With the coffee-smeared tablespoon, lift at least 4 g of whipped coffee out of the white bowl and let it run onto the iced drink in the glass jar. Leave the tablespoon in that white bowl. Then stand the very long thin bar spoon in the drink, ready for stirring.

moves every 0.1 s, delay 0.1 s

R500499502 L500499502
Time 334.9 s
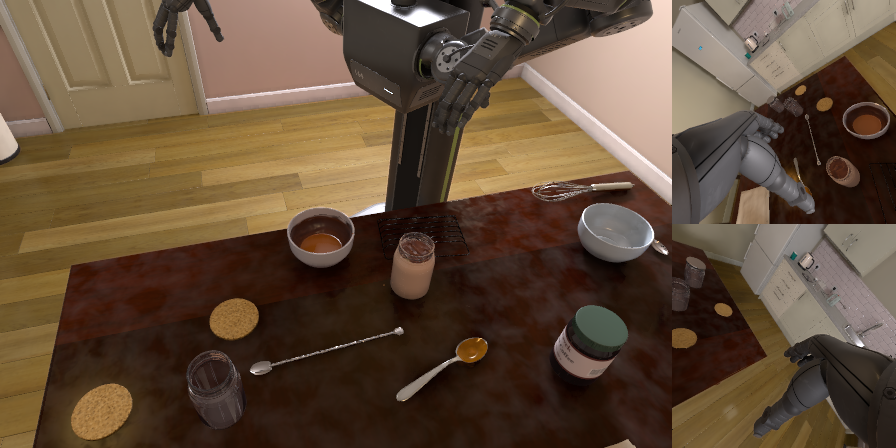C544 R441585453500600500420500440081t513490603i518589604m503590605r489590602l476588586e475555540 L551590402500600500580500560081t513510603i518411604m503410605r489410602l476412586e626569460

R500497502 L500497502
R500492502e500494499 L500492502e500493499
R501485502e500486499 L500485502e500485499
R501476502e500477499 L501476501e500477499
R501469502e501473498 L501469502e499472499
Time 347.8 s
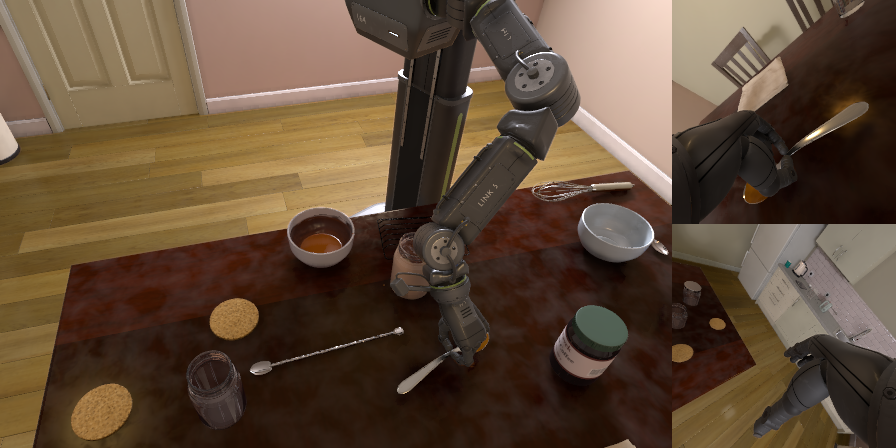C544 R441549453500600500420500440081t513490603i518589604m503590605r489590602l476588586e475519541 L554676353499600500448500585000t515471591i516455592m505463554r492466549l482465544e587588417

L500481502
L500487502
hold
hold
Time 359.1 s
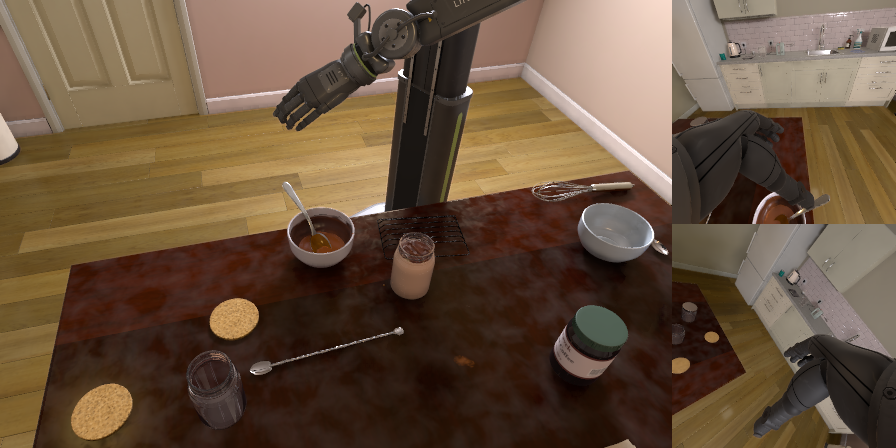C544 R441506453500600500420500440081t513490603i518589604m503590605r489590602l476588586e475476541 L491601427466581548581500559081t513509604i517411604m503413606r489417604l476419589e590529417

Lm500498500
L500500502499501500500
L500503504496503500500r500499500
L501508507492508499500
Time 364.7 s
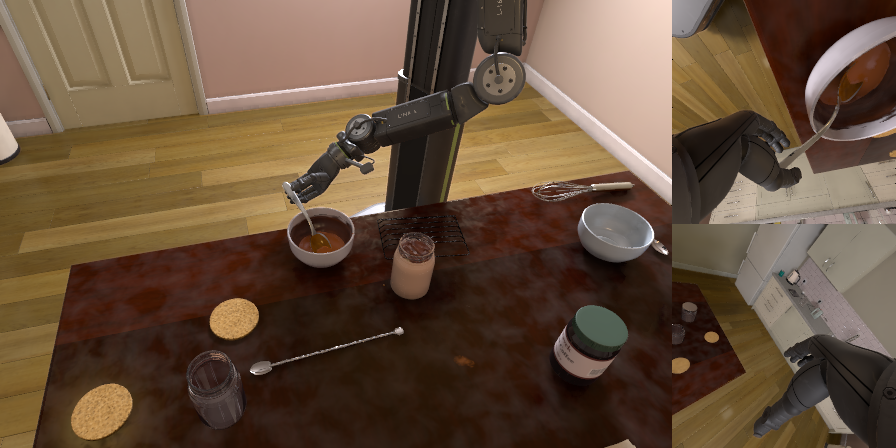C544 R441506453500600500420500440081t513490603i518589604m503590605r489590602l476588586e475476540 L482664444417500443517404476030t513482604i517439605m503439605r489438602l477436592e583603458

Lt500498500i500502500m500502500r500503500l500503500
Lt500496500i500504500m500504500r500505500l500505500
Lr500505500l500505500
Li500504500m500504500r500505500l500505500
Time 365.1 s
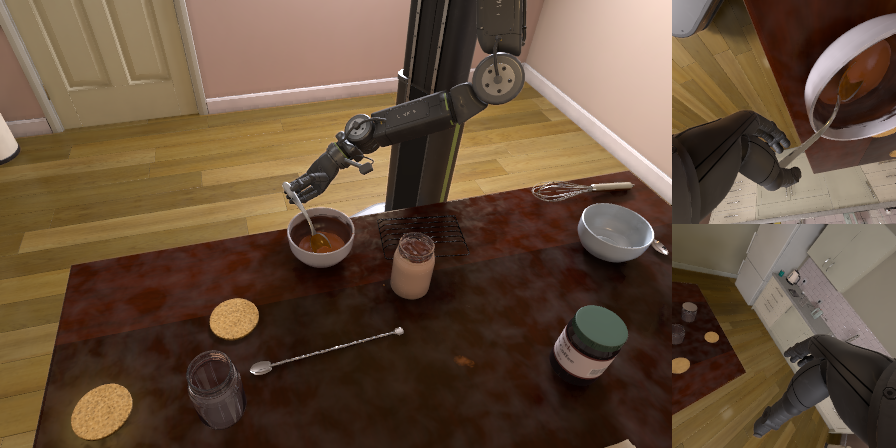C544 R441506453500600500420500440081t513490603i518589604m503590605r489590602l476588586e475476540 L482664444417500443516404476024t513479604i517442605m503442605r489443602l477441592e583603458

Lt500497500i500504500m500504500r500505500l500505500
Li500504500m500504500r500505500l500505500
Lt500497500i500504500m500504500r500505500l500505500
Lt500497500i500504500m500504500r500505500l500505500
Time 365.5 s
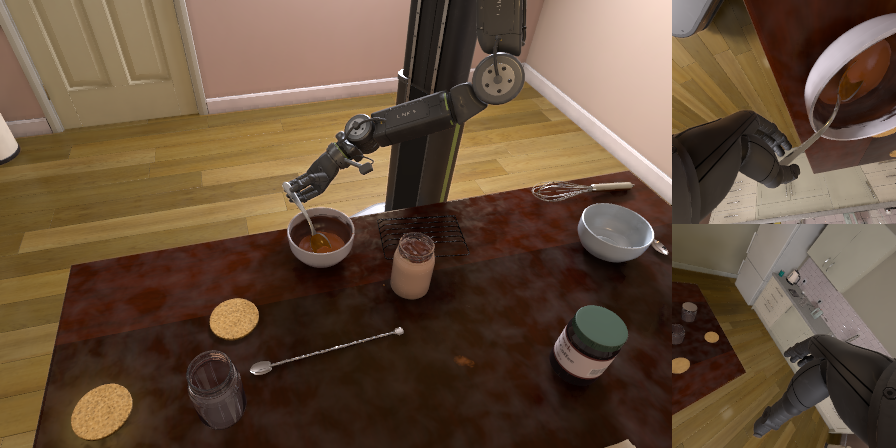C544 R441506453500600500420500440081t513490603i518589604m503590605r489590602l476588586e475476540 L482664444417500443516404476018t513476604i517446605m503446605r489448602l476446592e583603458

Li500504500m500504500r500505500l500505500
Lt500497500i500504500m500504500r500505500l500505500
Lt499497500i500504500m500504500r500505500l501505500
Lt499497500i500504500m500504500r500505500l501505500
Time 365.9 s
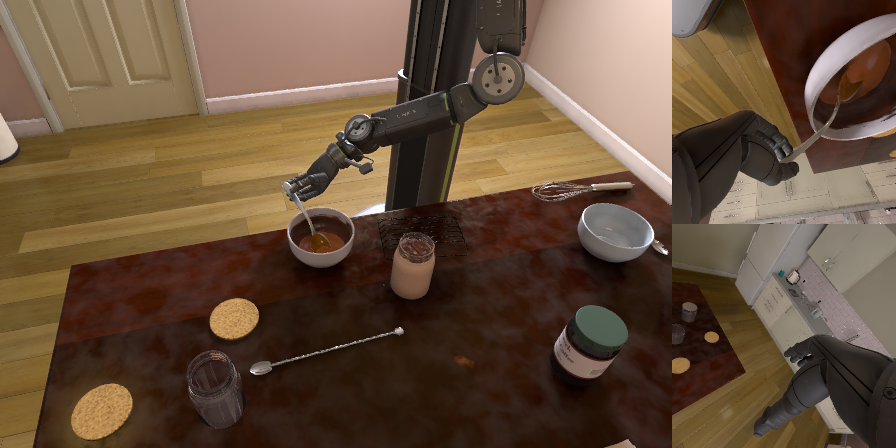C544 R441506453500600500420500440081t513490603i518589604m503590605r489590602l476588586e475476540 L482664444417500443516404476010t513473604i517451605m503451605r489454602l476452592e583603458

Lt500496500i500505500m500504500
Lt500496500i500505500m500504500l500502500
Lt500496500i500505500m500504500
Lt500496500
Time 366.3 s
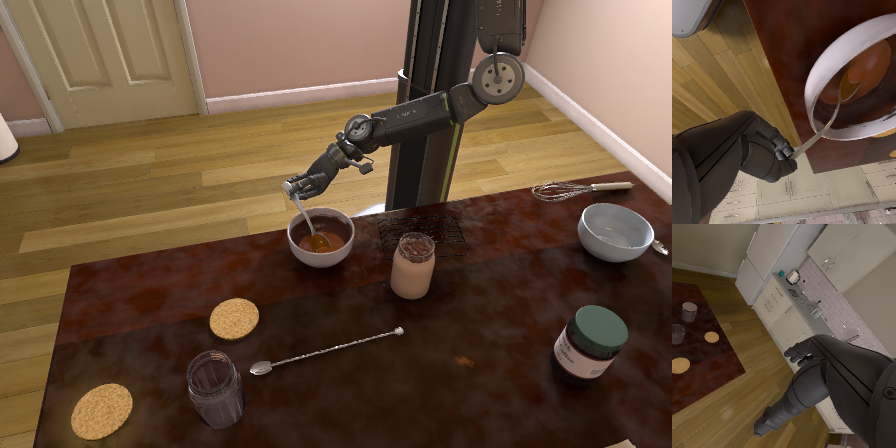C544 R441506453500600500420500440081t513490603i518589604m503590605r489590602l476588586e475476540 L482664444417500443516404476001t513469604i517456606m503456605r489457602l477456592e583603458

Lt501494498i500504498m500501499r500503500l500503500
Lt503478490i499512494m500505497r500504500l500504500
Lt505465479i498519489m501509494
Lt506463475i498521487m501510494r502508496
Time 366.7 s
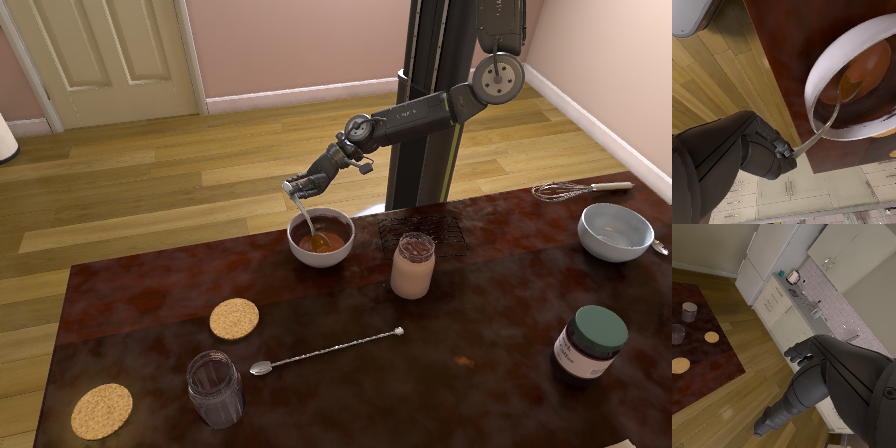C544 R441506453500600500420500440081t513490603i518589604m503590605r489590602l476588586e475476540 L482664444417500444516404476000t513467604i517458605m503457605r489458603l476459592e583603458

Li499522488m501511494r502510495
Lt505465476
hold
Lr504510495
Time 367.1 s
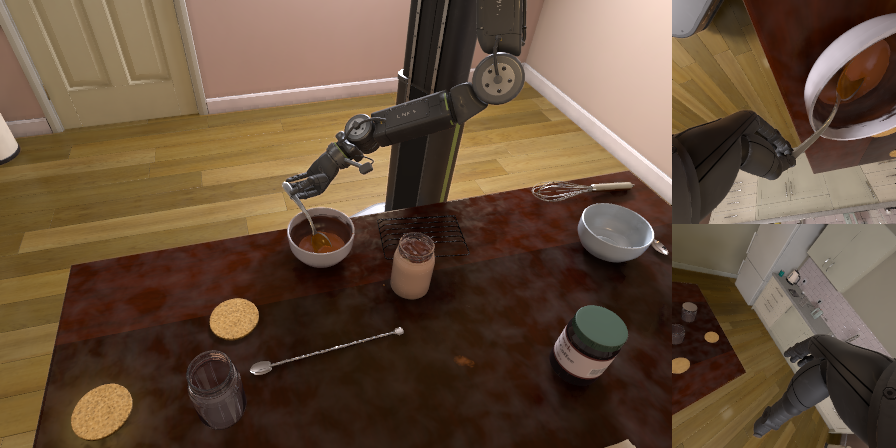C544 R441506453500600500420500440081t513490603i518589604m503590605r489590602l476588586e475476540 L482664444418500443516404476000t513466603i517458605m503458604r487459603l477460592e583603458

hold
hold
L500496501
L500493501
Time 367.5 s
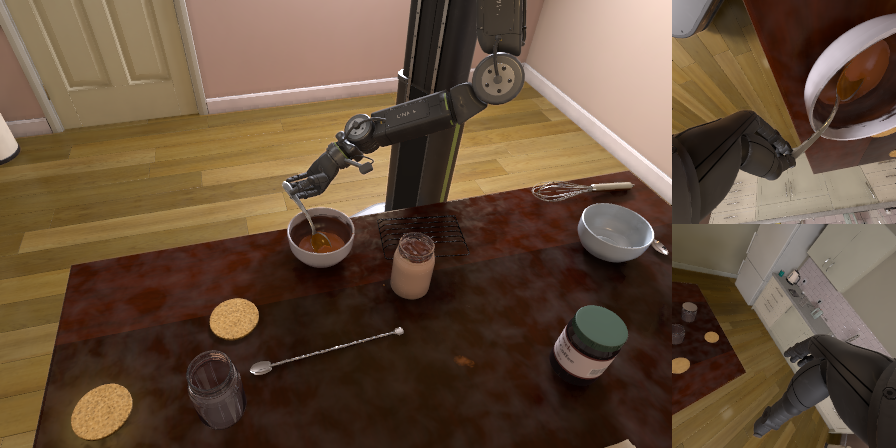C544 R441506453500600500420500440081t513490603i518589604m503590605r489590602l476588586e475476540 L482664444418500443516404476000t513466603i517458605m502458604r487460603l477460592e583603458

L500487501
L500482501500501500500
L500477502501501500500
L501473501501501499500
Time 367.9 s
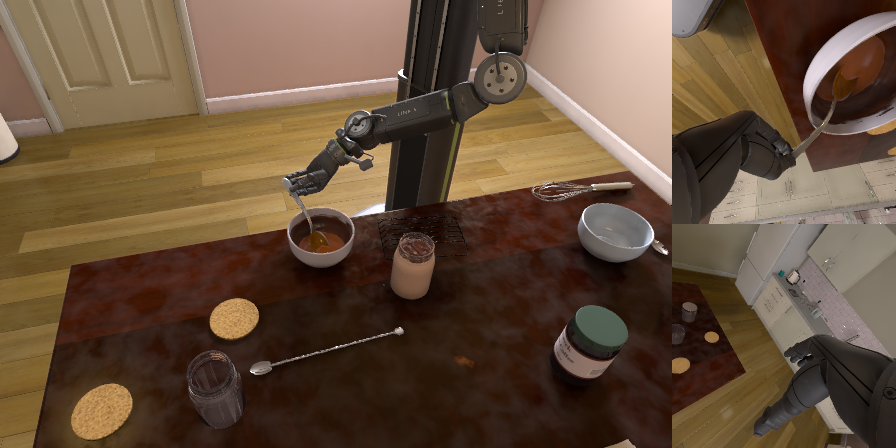C544 R441506453500600500420500440081t513490603i518589604m503590605r489590602l476588586e475476540 L482660444417500444516404476000t514466603i517457605m502459604r488462602l477460592e584601455

L500471502502502499500t504465477i498523486m502508495
L501470502502502499500
L500470503504502501500t502466478i498526485
L499472504506502502500
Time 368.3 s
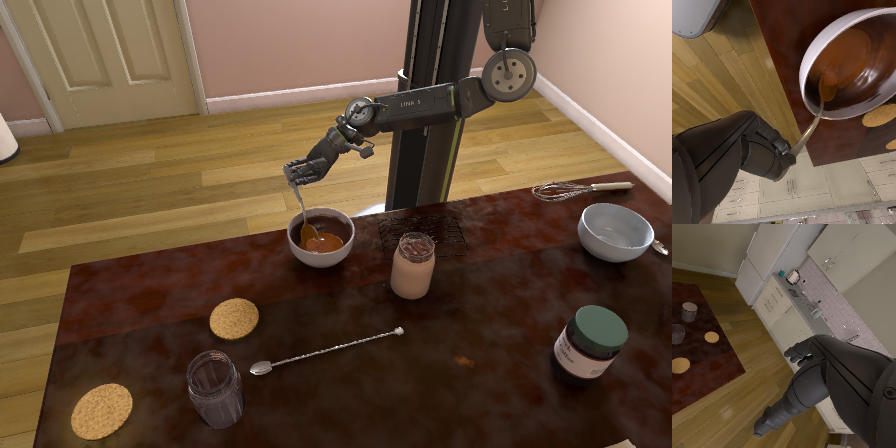C544 R441506453500600500420500440081t513490603i518589604m503590605r489590602l476588586e475476540 L482651445416503445514405473000t515464603i517455606m502460604r489465601l477460592e586597449

L498477505507502504500i498527484r502503498
L498483504507501505500
hold
L500495502
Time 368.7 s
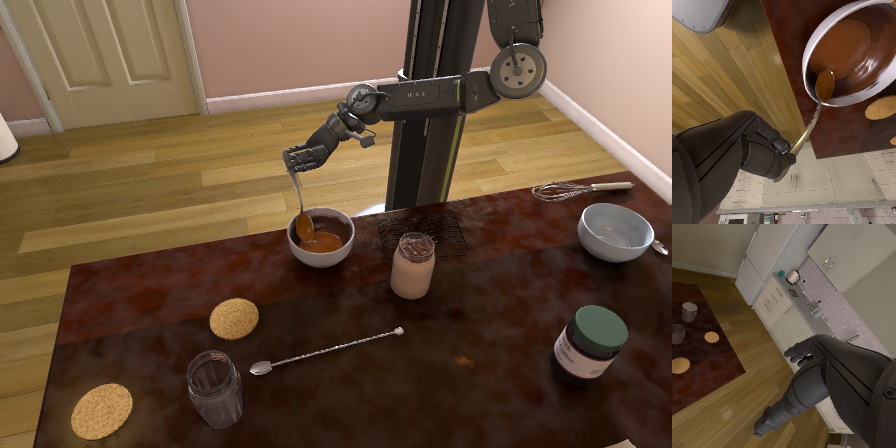C544 R441506453500600500420500440081t513490603i518589604m503590605r489590602l476588586e475476540 L481645446416503447518407466000t515464603i517455606m502460604r490465601l477460592e588595446

L500497502501500501500t500468479r500502499
hold
hold
hold
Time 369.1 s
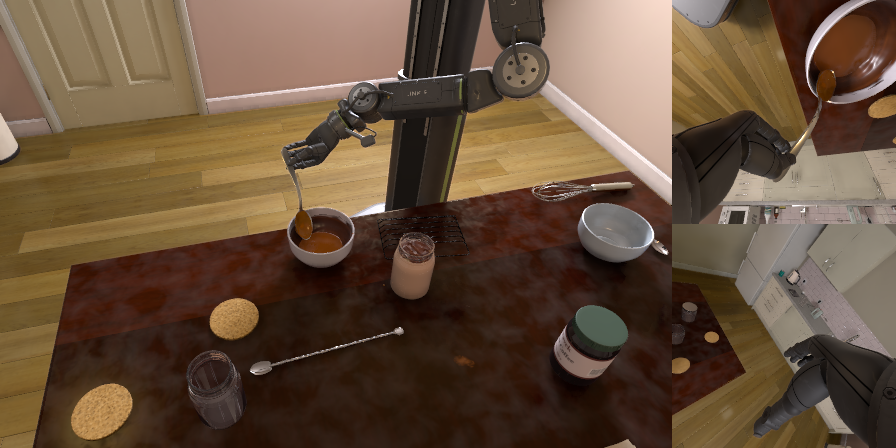C544 R441506453500600500420500440081t513490603i518589604m503590605r489590602l476588586e475476540 L481645446416503447519408465000t515464603i517455606m502460604r490464601l477460592e588595446

hold
Lt500468479i498528483r501503498
hold
L500500501500500499500
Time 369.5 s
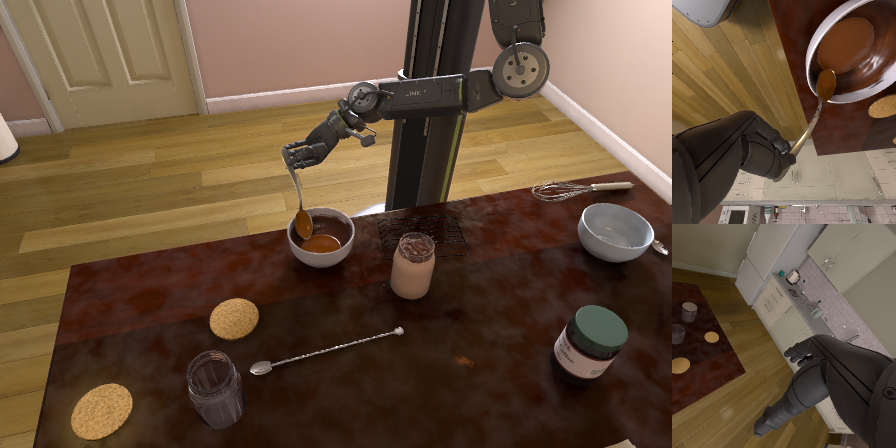C544 R441506453500600500420500440081t513490603i518589604m503590605r489590602l476588586e475476540 L481645446416503447519408465000t515464603i517456606m502460604r490464601l477460592e588595446

L500502501500502494500
L500504500501503489500
L500505500501505485500t499468479r501502499
L500507500501505484500
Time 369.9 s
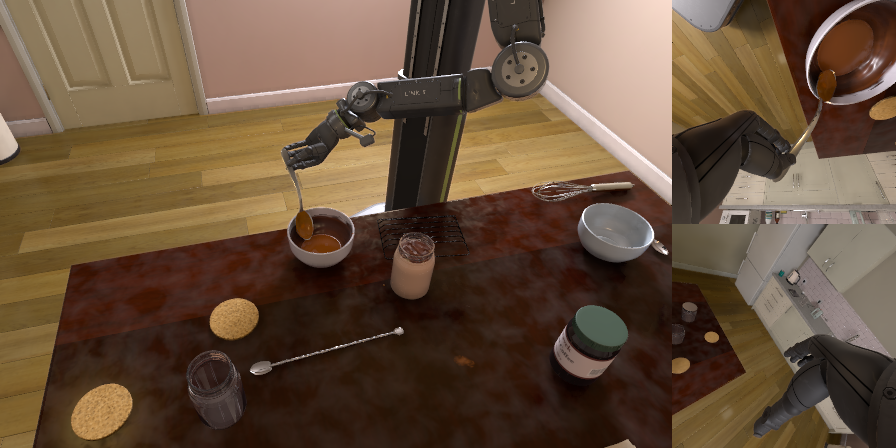C544 R441506453500600500420500440081t513490603i518589604m503590605r489590602l476588586e475476540 L481646446415511449510407464000t515464603i517455606m502460604r490464601l477460592e585593443

L500514500501504488500
L500520501
L499520502498501495500
L500517503495500495500t498468479i498529482
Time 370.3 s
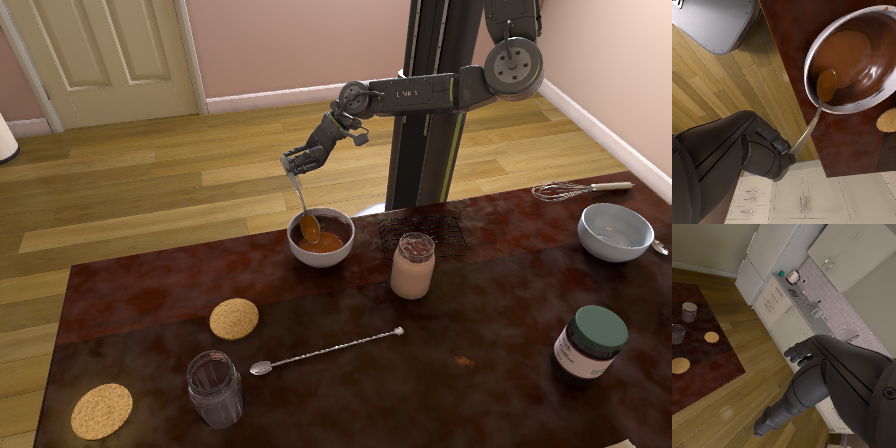C544 R441506452500600500420500440081t513490603i518589604m503590605r489590602l476588586e475476540 L481650445415520452500407463000t515464603i517455606m502460604r490464601l477460592e581592441

L500514502492500494500
L500512501490500493500
L501512499490500493500
L502512499489500493500
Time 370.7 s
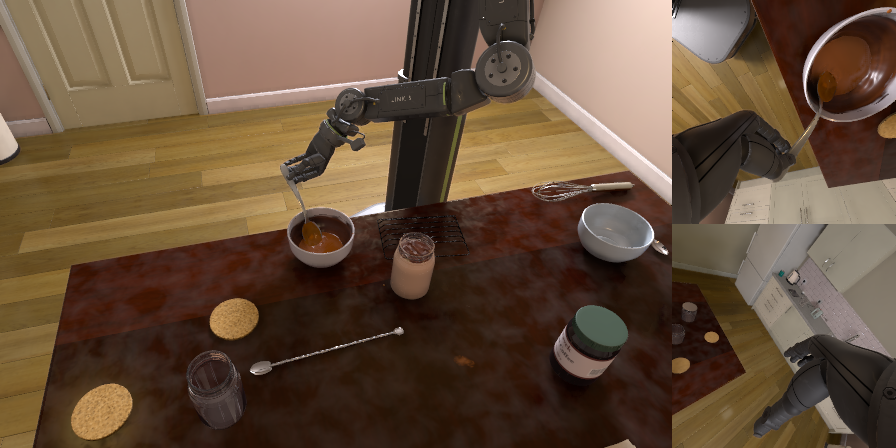C544 R441506453500600500420500440081t513490603i518589604m503590605r489590602l476588586e475476540 L481655446416521450494405470000t514464603i517456606m502460604r490464601l477460592e578594443

L503512497490500493500
L504512497490500493500
L505511496490500493500
L505511496490500493500t497468479m502508495r500502499
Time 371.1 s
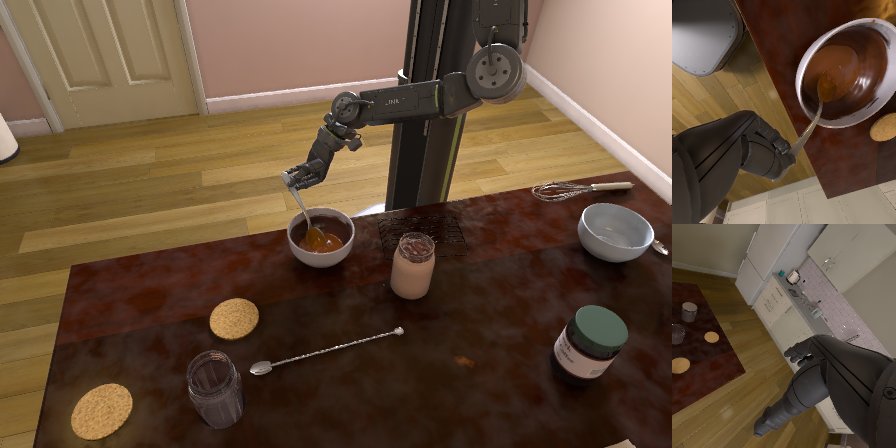C544 R441506453500600500420500440081t513490603i518589604m503590605r489590602l476588586e475476540 L481659444417522448487403481000t514464603i517456606m502460604r490464601l477460592e576595445

L504510495490500493500
L503509496489500493500
L503507497487499492500m501507496
L501506501486500490500
